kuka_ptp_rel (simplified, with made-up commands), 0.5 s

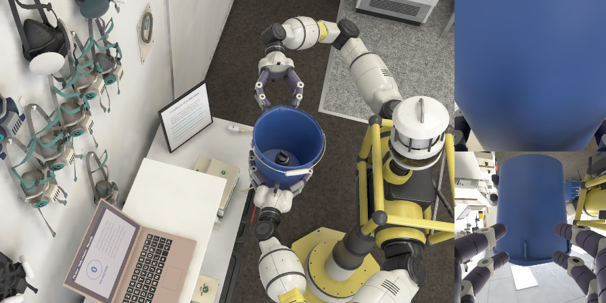R joints 87 68 -64 107 163 -67 -151, 541 -239 560, -17 97 -18, -98 -17 0, 83, tips 30 -54 235, 29 55 234, -29 55 235, -29 -54 235. L joints 121 46 -123 125 -144 -27 -30, 509 -39 422, -8 -99 -12, -100 8 0, 202, tips 30 126 227, 29 -118 231, -29 -110 237, -29 118 233. Torso joints 581. Camera 697 971 2128, 2 -52 -85, -99 -12 6

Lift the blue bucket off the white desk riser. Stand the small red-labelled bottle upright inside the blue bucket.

R: PTP_REL {A1 -18.45, A2 -2.30, A3 17.71, A4 1.38, A5 0.24, A6 2.14, A7 -0.83}
R: GRIP(83.6)
L: PTP_REL {A1 3.51, A2 -0.61, A3 0.56, A4 -1.24, A5 -0.50, A6 -0.93, A7 4.74}
L: SET_ring({ring_x 0.0, ring_y -1.1, ring_z 0.0})
SET_torso({t1 -2.5})
